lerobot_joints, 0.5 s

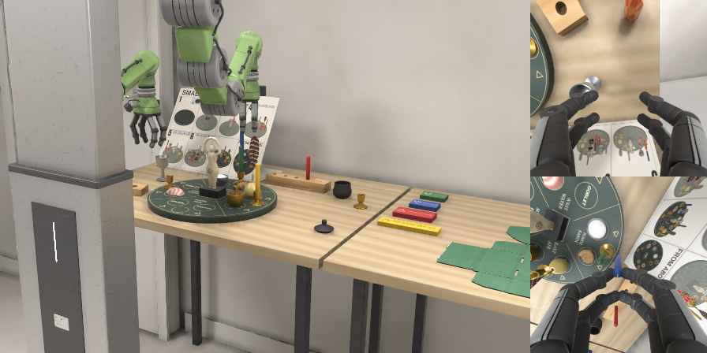R joints -17 26 19 74 106 164 93, 568 -52 189, 1 0 -100, 87 49 1, 6, tips 18 -11 146, 18 10 146, -18 5 144, -18 -5 144. L joints 13 -13 65 53 49 -132 -65, 492 291 121, 0 -1 -100, 17 98 -1, 57, tips 18 37 146, 18 -37 147, -18 -37 146, -18 37 146. Torso joints 785. Base. Camera -1071 -1048 563, 84 48 -27, 50 -87 1
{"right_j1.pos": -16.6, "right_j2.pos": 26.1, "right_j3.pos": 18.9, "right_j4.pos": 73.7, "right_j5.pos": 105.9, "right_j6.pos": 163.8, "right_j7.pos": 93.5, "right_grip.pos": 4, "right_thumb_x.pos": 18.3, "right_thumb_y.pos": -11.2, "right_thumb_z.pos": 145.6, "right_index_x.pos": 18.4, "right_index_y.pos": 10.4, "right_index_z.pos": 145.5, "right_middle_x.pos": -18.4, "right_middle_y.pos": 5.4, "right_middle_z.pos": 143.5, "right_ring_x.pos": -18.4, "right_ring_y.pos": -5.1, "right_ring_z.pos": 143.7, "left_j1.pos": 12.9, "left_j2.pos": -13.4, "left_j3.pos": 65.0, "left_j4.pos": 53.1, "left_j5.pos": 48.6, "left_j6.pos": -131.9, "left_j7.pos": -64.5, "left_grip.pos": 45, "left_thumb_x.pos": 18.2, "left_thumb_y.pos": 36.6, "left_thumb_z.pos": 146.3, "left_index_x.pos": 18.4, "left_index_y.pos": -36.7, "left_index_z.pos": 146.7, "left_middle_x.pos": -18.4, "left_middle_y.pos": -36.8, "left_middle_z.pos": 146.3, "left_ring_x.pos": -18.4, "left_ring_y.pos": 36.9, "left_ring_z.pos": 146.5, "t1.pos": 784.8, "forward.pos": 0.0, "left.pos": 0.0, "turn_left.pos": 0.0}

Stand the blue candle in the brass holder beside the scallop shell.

{"right_j1.pos": -32.8, "right_j2.pos": 0.8, "right_j3.pos": 52.0, "right_j4.pos": 65.6, "right_j5.pos": 104.5, "right_j6.pos": 165.3, "right_j7.pos": 82.6, "right_grip.pos": 0, "right_thumb_x.pos": 18.3, "right_thumb_y.pos": 4.4, "right_thumb_z.pos": 138.2, "right_index_x.pos": 18.4, "right_index_y.pos": -12.9, "right_index_z.pos": 133.1, "right_middle_x.pos": -18.4, "right_middle_y.pos": -11.7, "right_middle_z.pos": 134.1, "right_ring_x.pos": -18.4, "right_ring_y.pos": 12.2, "right_ring_z.pos": 134.2, "left_j1.pos": 12.9, "left_j2.pos": -13.2, "left_j3.pos": 64.8, "left_j4.pos": 53.0, "left_j5.pos": 48.5, "left_j6.pos": -131.8, "left_j7.pos": -64.6, "left_grip.pos": 46, "left_thumb_x.pos": 18.2, "left_thumb_y.pos": 36.2, "left_thumb_z.pos": 146.3, "left_index_x.pos": 18.4, "left_index_y.pos": -37.1, "left_index_z.pos": 146.8, "left_middle_x.pos": -18.4, "left_middle_y.pos": -37.1, "left_middle_z.pos": 146.3, "left_ring_x.pos": -18.4, "left_ring_y.pos": 37.3, "left_ring_z.pos": 146.5, "t1.pos": 784.8, "forward.pos": 0.1, "left.pos": 0.0, "turn_left.pos": 0.0}
